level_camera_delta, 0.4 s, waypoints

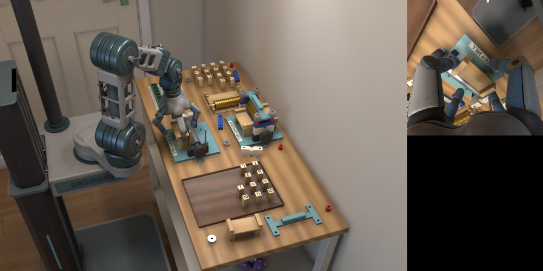R -88 1052 1189, 10 99 3, -30 0 95, 96, tips 0 -57 157, 52 0 157, 0 59 157, -51 0 157. Base. Camera 1141, 0 68 74, 100 0 0

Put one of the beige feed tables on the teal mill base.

R498510498500500500503t500498500i501500500m500502500r499500500 B500500500
